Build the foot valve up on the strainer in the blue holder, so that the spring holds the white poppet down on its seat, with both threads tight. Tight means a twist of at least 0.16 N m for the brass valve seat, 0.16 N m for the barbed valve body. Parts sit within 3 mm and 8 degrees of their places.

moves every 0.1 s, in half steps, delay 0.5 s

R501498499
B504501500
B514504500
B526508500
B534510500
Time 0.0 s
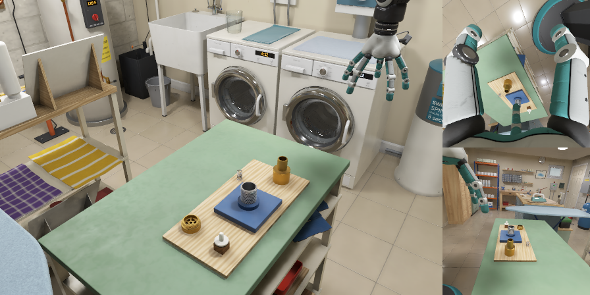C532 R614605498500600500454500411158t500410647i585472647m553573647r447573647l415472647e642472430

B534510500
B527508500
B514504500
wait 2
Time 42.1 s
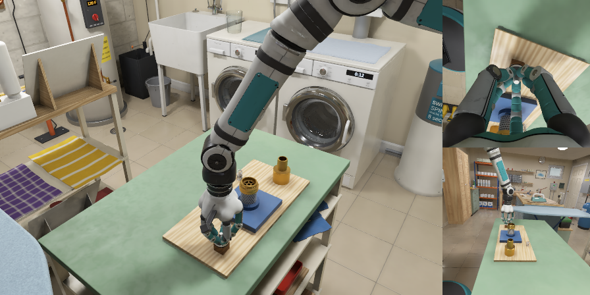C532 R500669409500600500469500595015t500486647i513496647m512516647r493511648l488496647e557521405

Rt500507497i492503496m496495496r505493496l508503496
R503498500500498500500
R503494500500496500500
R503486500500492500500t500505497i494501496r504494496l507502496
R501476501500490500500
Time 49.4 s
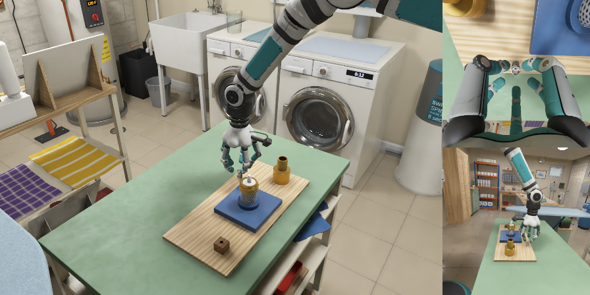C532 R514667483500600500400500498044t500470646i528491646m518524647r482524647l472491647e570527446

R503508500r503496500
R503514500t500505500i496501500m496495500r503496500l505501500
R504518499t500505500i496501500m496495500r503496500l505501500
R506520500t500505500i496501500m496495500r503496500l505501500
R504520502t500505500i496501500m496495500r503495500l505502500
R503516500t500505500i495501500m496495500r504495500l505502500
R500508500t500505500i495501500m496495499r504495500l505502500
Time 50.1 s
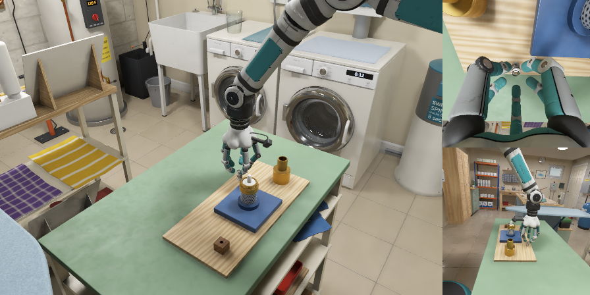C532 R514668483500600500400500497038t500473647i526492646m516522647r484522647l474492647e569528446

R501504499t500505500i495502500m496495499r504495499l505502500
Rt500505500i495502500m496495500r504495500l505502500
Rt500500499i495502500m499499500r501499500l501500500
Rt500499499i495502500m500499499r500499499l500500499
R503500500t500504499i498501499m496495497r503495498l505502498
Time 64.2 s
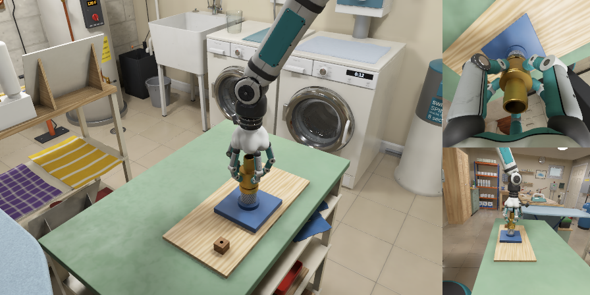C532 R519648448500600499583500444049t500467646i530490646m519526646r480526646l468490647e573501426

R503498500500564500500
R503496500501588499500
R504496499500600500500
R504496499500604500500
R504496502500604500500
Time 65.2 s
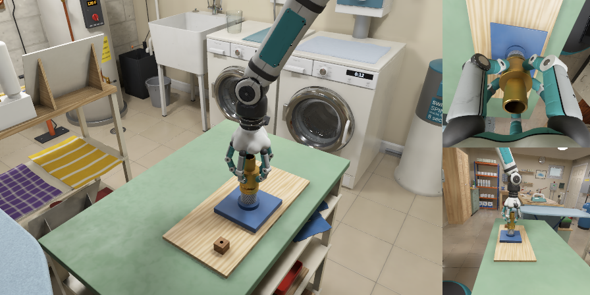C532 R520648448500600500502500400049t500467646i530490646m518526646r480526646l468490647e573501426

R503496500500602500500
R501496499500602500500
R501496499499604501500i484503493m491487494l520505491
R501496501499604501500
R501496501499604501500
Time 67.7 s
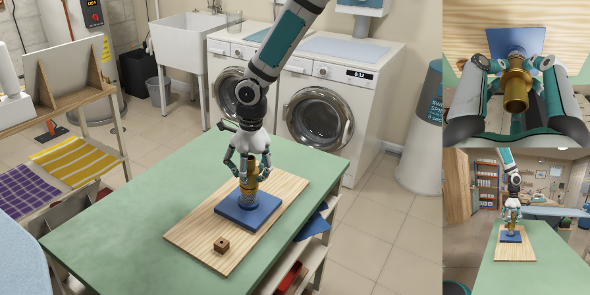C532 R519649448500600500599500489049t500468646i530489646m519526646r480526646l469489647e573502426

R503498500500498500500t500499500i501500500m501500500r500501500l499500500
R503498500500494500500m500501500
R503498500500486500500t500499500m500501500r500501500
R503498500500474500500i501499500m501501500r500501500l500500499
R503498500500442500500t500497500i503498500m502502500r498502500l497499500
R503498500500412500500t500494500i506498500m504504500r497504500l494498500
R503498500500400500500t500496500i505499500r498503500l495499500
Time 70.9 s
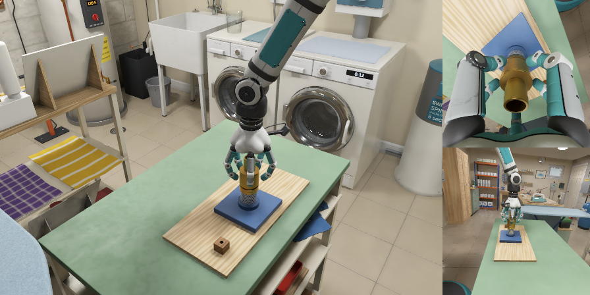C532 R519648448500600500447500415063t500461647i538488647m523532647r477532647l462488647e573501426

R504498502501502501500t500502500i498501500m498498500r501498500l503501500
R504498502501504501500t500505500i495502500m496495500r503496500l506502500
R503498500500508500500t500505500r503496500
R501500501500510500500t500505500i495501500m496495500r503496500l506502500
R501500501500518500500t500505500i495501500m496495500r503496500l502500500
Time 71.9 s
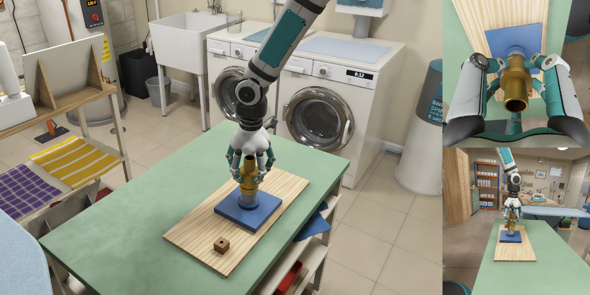C532 R520649448500600500486500401053t500465647i534489647m520528647r480528647l467490647e573501426

R504498502500602500500
R503498500500602500500l516504494
R503498500500602500500
R503498500500602500500r507488495
R503498500499602501500
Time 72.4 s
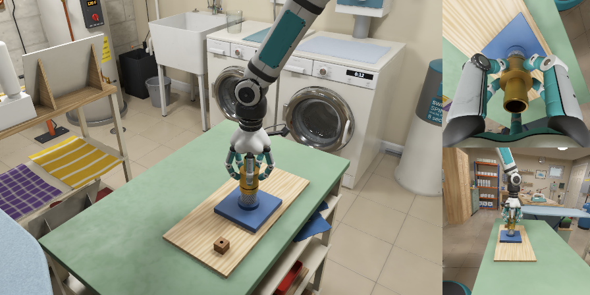C532 R519649448500600500429500429050t500467647i531490646m519526647r481527646l468490647e573502426

R503498500499602501500
R504498502500602500500
R501498501500602500500
R503498500500602500500
R504498502500602500500
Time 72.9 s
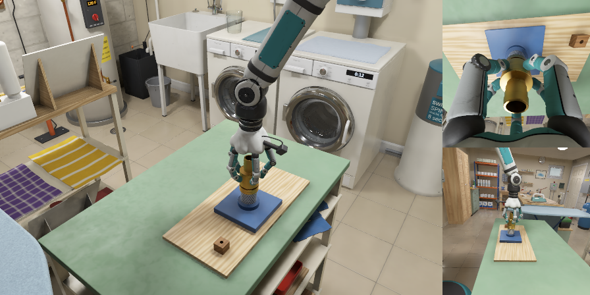C532 R520649448500600500400500509049t500468647i531490646m519526647r481527646l469491647e573502426

R504498502500602503500
R503498500500602503500
R503498500500602500500
R501498501500600500500
R503498500500600500500
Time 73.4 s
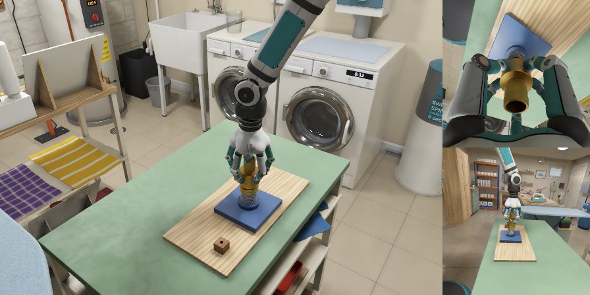C532 R520649447500600500459500591049t500468647i531490646m519526647r481527646l469491647e573502426

R504498502500602500500
R504498502500602500500
R503498500500602500500
R503498500501602501500
R503498500501596501500
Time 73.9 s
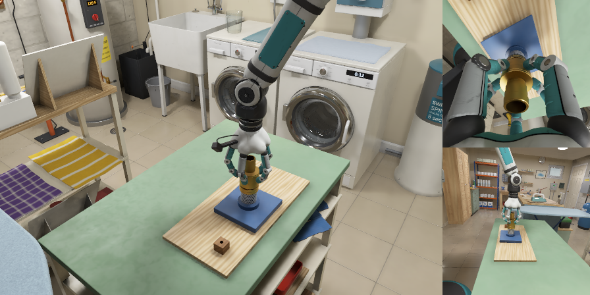C532 R519649448500600500551500586049t500468647i531490646m519526647r481527646l469491647e573502426

R503498500500560500500
hold
hold
hold
Rt500505498i494503498m494494497r504493498l508502497
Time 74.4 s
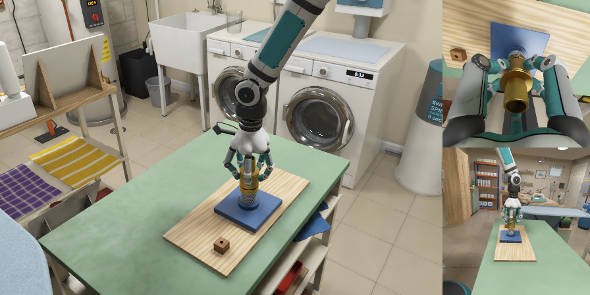C532 R520649448500600500600500507049t500467647i531490646m519526647r481527646l469491647e573502426

R503498500500498500500t500501500i499500500m500499500r501500500l501500500
R503498500500496500500t500499500i501500500m501500500r500501500l499500500
R503498500500494500500m501500500r500501500
R503498500500486500500t500499500i501500500m500501500r499501500l499500500
R504498502500474500500m500501500
R504498502500444500500t500495500i504498500m503504500r497504500l495499500
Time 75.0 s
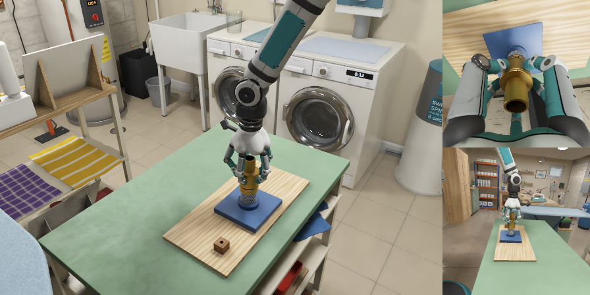C532 R519649448500600500598500481049t500467647i531490646m519526647r481527646l468490647e573502426

R501498501500414500500t500494499i506497499m503504499l495498499
R501498501500400500500t500496499
R503498500500396500500t500499500i502499500l499499500
R503498500500396500500
R501498501500398500500
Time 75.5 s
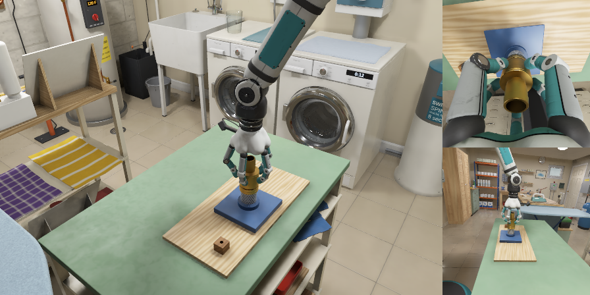C532 R520649448500600500600500492054t500465647i533490647m520528647r480529647l467490647e573502426

R501498501500398500500
R503498500500396500500
R503498500500396500500
R504498502500398500500
R504498502500398500500
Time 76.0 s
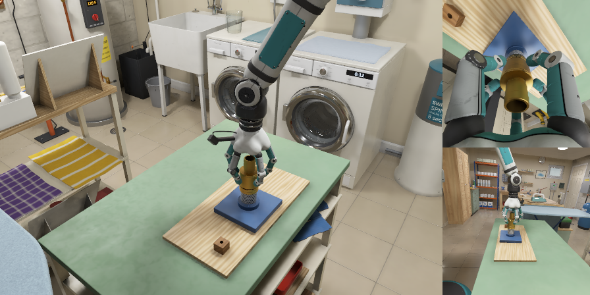C532 R520649447500600500574500567063t500460647i538487646m523532646r477532647l462488647e573502426

R501498501500398500500
R501498501500398500500
R503498500500396500500
R503498500500396500500
R503498500500398500500
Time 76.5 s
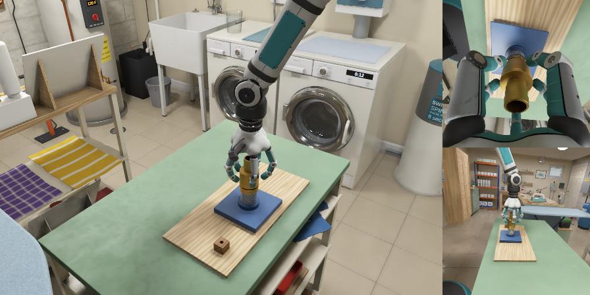C532 R520649448500600501477499597063t500460647i538487646m523532646r477532647l462488647e573502426

R503498500500398500500
R503498500500398500500
R501498501500398500500
R501498501500396500500
R504498502500396500500
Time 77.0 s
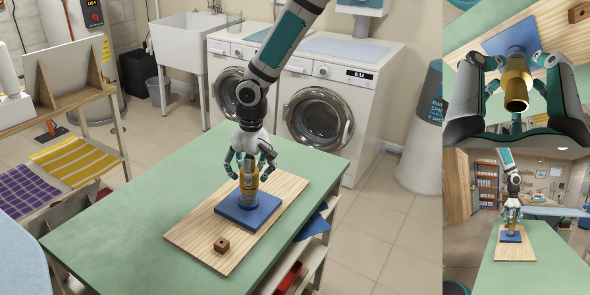C532 R520649448500600500406499535063t500460647i538487646m523532646r477532647l462488647e573502426

R504498502500398500500
R503498500500398500500
R503498500500404500500
R503498500500440500500
hold
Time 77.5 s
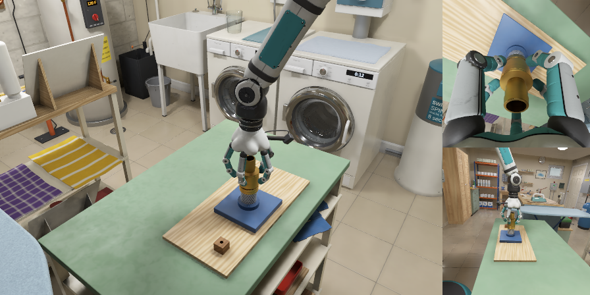C532 R519649448499600500418500442063t500460647i538487646m523532646r477532647l462488647e573502426

hold
R503498500501500501500
hold
R501498501500500500500
hold
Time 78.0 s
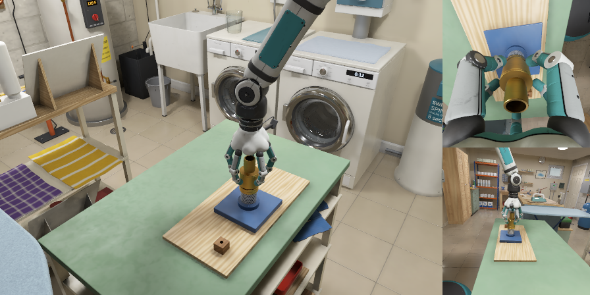C532 R520649448500600500488500401063t500460647i538487646m523532646r477532647l462488647e573502426

hold
R503498500500502500500t500502500i499501500m499499500r501498500l503501500
R503498500500504500500t500506500i496502500m497497500r503495500l506502500
R503500500500508500500
R503500500500510500500t500506499i496501500m497496500r503495499l506502499
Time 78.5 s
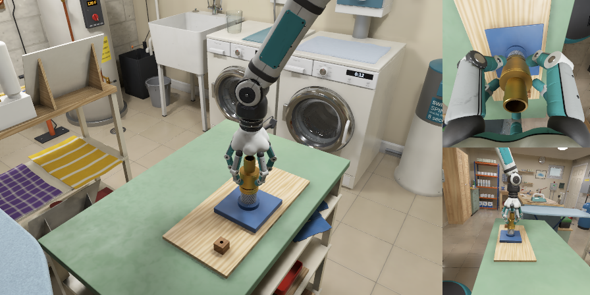C532 R520649448500600500490500401063t500460647i538487646m523532646r477532647l462488647e573502426

R503498500500518500500t500506499i496501500m498496500r503495499l506502499
R504498502500532500500t500501500i496501500m498496500r501498500l501500500
R504498502500562500500i496501500m500501500r500499500
R504498502500588500500t500504498i496501498m497496498r503495498l506501497
R503500500500598500500t500508497i492503497m494492496r507491496l513503495
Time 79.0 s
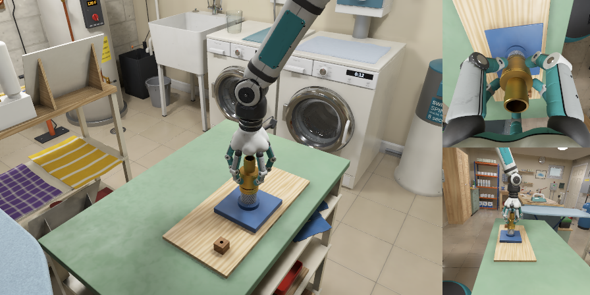C532 R519649448500600500486500401055t500465647i535489646m521530646r479529647l467490647e573502426

R503500500500602500500t500511496i488504495m491488495r509487494l517504494
R503498500499602501500l516504494
R503498500499602501500
R503498500500602500500
R503498500500602500500l515503494
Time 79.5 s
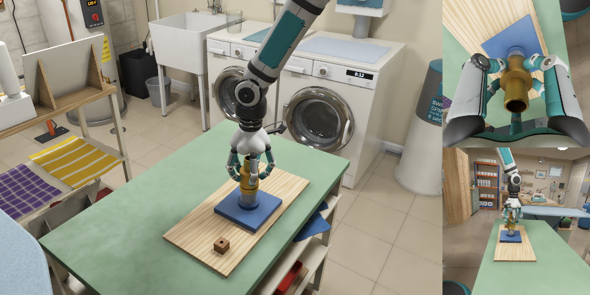C532 R520649448500600500444500417052t500466647i532489647m520528647r480527647l468491647e573502426

R503498500500602500500
R503498500500602500500
R503498500500602500500
R503498500500602500500
R503498500501602501500i488505495m491490495r507487494
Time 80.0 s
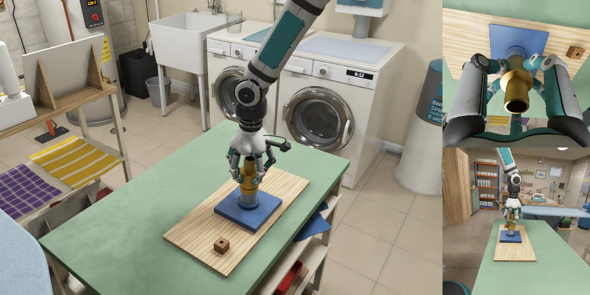C532 R520649448500600500400500499049t500467646i531489646m520526646r481527646l469491647e572502426

R503498500501602501500
R501498501499602501500
R501498501499602501500
R503498500500602500500
R503498500500602500500
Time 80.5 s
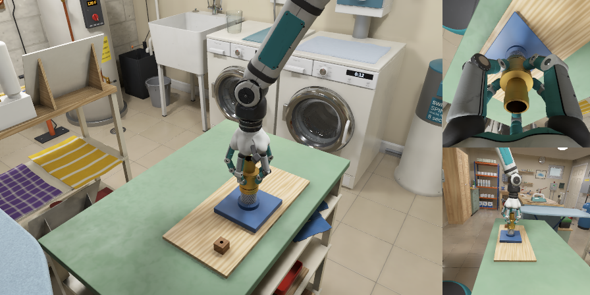C532 R520649448500600500442500582049t500467646i531489646m520526646r481527646l469491647e572502426

R501498501500602500500
R504498502500602500500
R504498502500600500500
R503498500500600500500
R503498500500602500500
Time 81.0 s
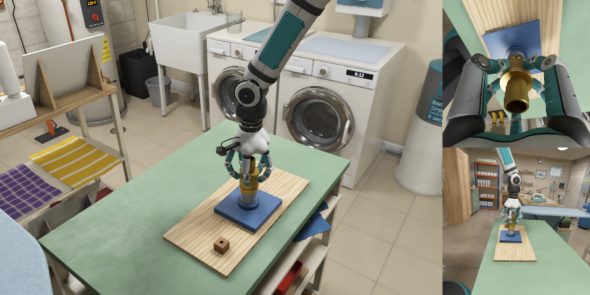C532 R520650447500600500534500594049t500467646i531490646m519527646r481526646l469491647e572502426

R503498500500596500500
R504498502500560500500
hold
Ri489503496m492490495
hold
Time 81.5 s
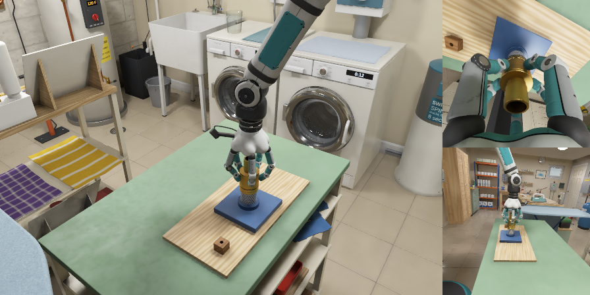C532 R520650447500600500597500526049t500467646i531490646m519527646r481526646l469491647e572502426

Rt500508497i491503497m494492497r506490496l511503496
Rt500503499i497501499m498497499r502497499l504501499
R503498500500498500500t500499500i501500500m500501500r500501500l499500500
hold
R501498501500494500500t500499500i501500500m501501500r500501500
R501498501500486500500i501500500r500501500l500500499
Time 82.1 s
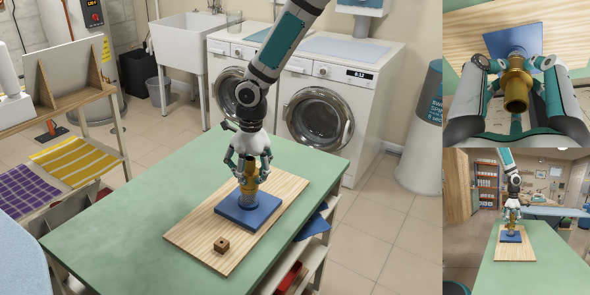C532 R520650448500600500598500481050t500467646i531490646m519527646r481526647l469491647e572502426

R503498500500474500500t500497500i503499500m502502500r498502500l498499500
R503498500500442500500t500495500i504498500m503504500r497505500l494498500
R503498500500412500500t500496500r497504500l495498500
R501498501500400500500i502499500m502502500l497499500
R501498501500398500500
R503498500500398500500
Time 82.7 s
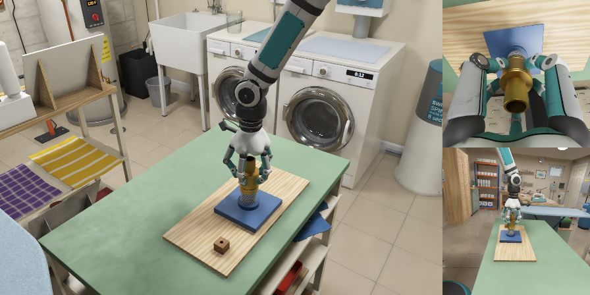C532 R520650448500600500599500489054t500465647i533489646m520528646r479528647l467490647e572502426

R503498500500396500500
R504498502499396501500
R504498502499398501500
R501498501500398500500
R501498501500396500500
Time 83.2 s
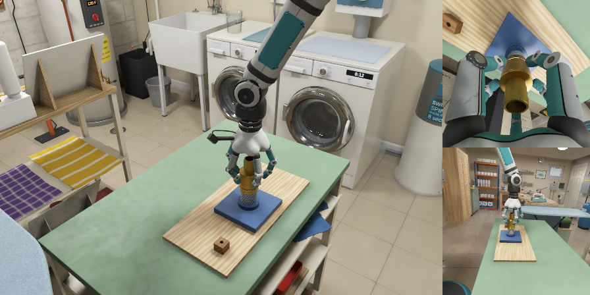C532 R519650448500600500575500567063t500460647i537488646m523532647r476532647l462488647e572502426

R503498500500396500500
R503498500500398500500
R503498500500398500500
R503498500500398500500
R503498500500398500500
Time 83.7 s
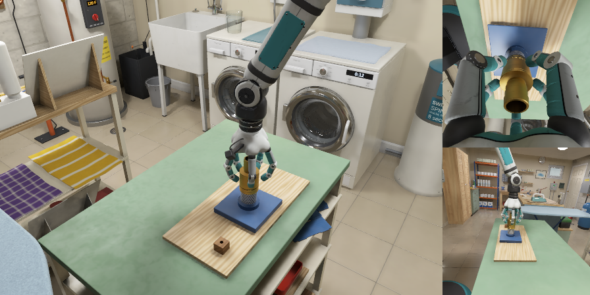C532 R519650448500600500486500599063t500460647i537488646m523532647r476532647l462488647e572502426

R501498501500396500500
R501498501500396500500
R504498502500398500500
R504498502500398500500
R503498500500398500500
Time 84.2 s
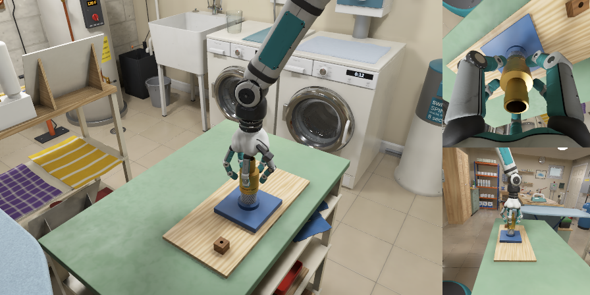C532 R520650447500600500415500553063t500460647i537488646m523532647r476532647l462488647e572502426

R503498500500396500500
R503498500500396500500
R503498500500398500500
R501498501500404500500
R501498501500440500500
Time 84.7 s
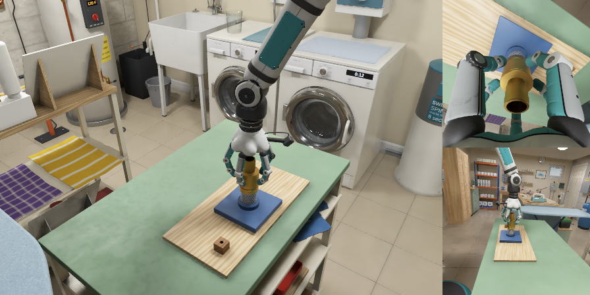C532 R520650448500600500413500451063t500460647i537488646m523532647r476532647l462488647e572502426

hold
hold
hold
Rt500504500i497501500m498497500r503497500l504501500
R503498500500504500500t500505500i496502500m497496500r504495500l505501500
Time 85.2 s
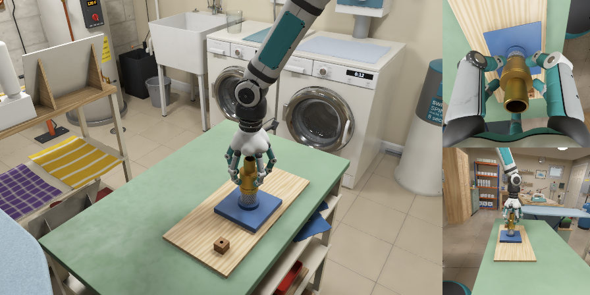C532 R519650448500600500487500401063t500460647i537488646m523532647r476532647l462488647e572502426

R503498500500506500500t500505500i496502500l505501500
R503500500500510500500t500505500i496502500m497496500r503495500l505501500
R503500500500520500500t500505500i496501500m497496500r503495500l505502500
R503498500499532501500t500500499i496501500m497496500r501499500l501500500
R504498502499562501500t500506498i494502498m496495498r505493497l507502498
R504500502500592500500t500514494i483506492m489486492r511484491l518506491
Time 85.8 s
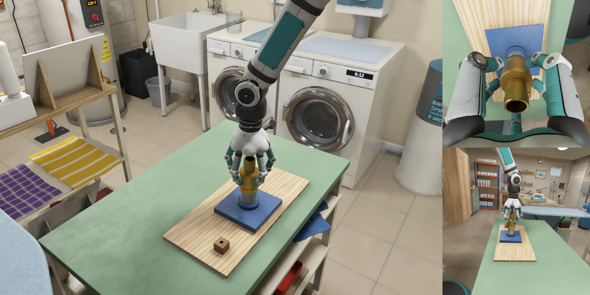C532 R520650448500600500488500401058t500464647i535488646m522530647r478530647l465489647e572502426

R503500500500604500500t500522490i474509486m483478485r517475484l529509485
R503498500500606500500t500522489i473509485m482476484r518474483l530508483
R501498501500606500500l530508484
R501496501500606500500t500521490i474509486m483477485
R504496502500606500500
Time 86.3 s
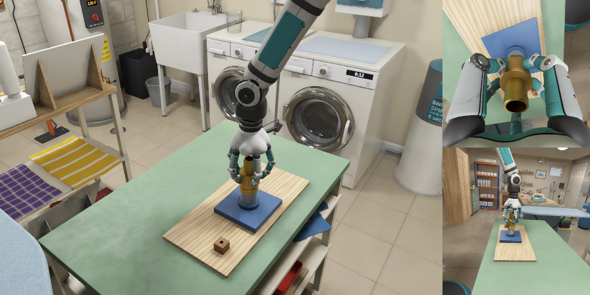C532 R520650448500600500460500408051t500466647i532489647m520527647r481527647l467490647e572502426

R504496502500606500500r517474484l529507484
R503496500500606500500
R503496500500608500500
R503496500501608501500
R504496502501606501500
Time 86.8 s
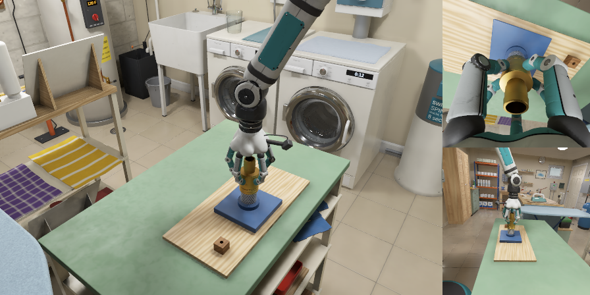C532 R520650447500600500401500484048t500468646i530490646m519525646r482526646l469491646e572502426

R504496502500606500500
R503496503499606501500
R503496500500606500500i474510486m482478485r516474484l530506484
R503496500500602500500
R503496500500582500500
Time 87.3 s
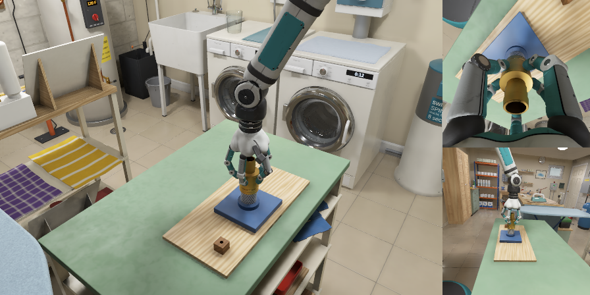C532 R520650447500600500434500575048t500468646i530490646m519525646r482526646l469491646e572502426

R504496502500558500500
R503496500500548500500
R503496500500546500500
R503496500500546500500
R503496500500546500500
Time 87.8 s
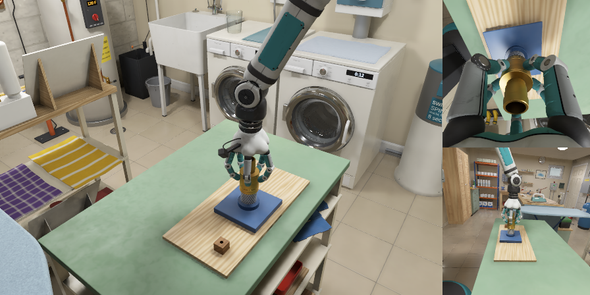C532 R519650448500600500526500596048t500468646i530490646m519526646r481526646l469490646e572502426

R503496500500546500500
R503496500500546500500
R503496500500546500500
R503496500500546500500
R503496500500546500500
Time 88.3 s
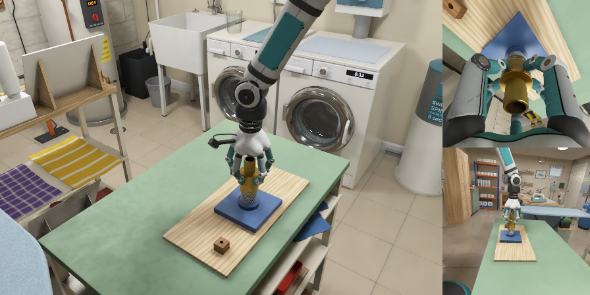C532 R520650448500600500569500572048t500468646i530490646m518526646r481526646l469490646e572502426

R503496500500546500500
R503496500500546500500
R503496500500546500500
R503496500500546500500
R503496500500544500500
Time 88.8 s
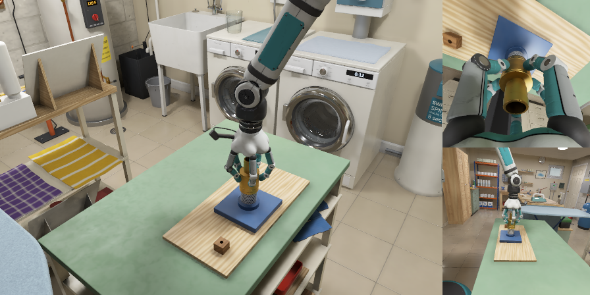C532 R520650448500600500593500536048t500468646i530490646m518526646r481526646l469490646e572503426

R503496500500528500500
Rm480479485r515473484l530505484
hold
R504496502500502500500
hold
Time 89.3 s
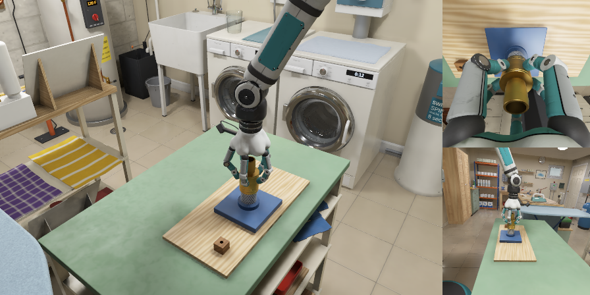C532 R520650447500600500600500497048t500468646i530490646m519525646r482526646l469491646e572503426

Rt500516493i480508490m485483489r511479489l523504489
Rt500506498i493503497m495494497r504493497l508501497
R503496500500500500500t500499500i500500501m500500501r500501500l500500501
R501496501500498500500i501500500m500501500l499500500
R501496501500496500500m500501500
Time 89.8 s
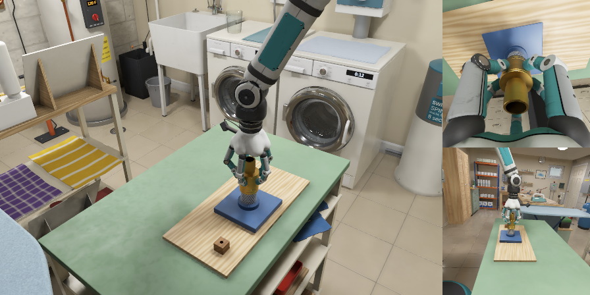C532 R520650448500600500598500481048t500468646i530490646m519525646r482526646l469491646e572502426

R503498500500488500500t500500499i500500499r500500499l500500499
R503498500500474500500t500498499i502499499m501502499r499502499l498499499
R503498500500444500500t500495500i505498500m503504500r496505500l496498500
R503498500500414500500t500494500i506498500m503505499r496504500
R503498500500402500500t500497500i504499500m502503500
R501498501500400500500t500499500i501500500
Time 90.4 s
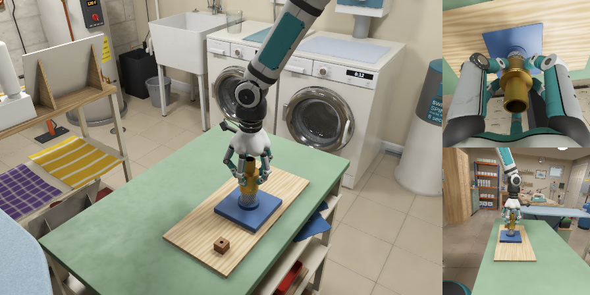C532 R520650448500600500599500484052t500466646i532489646m520527647r481528647l466490647e572502426

R503498503499398501500
R504498502500398500500
R503498500500400500500
R503498500500400500500
R501498501500400500500
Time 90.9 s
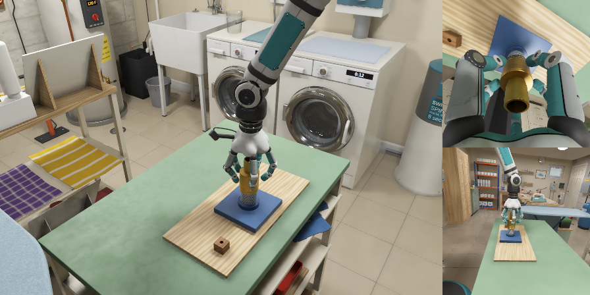C532 R520650447500600501587500550063t500460646i538487646m523532646r477532646l463489646e572502426

R501498501500400500500
R503498500500400500500
R503498500500400500500
R503498500500400500500
R503498500500406500500
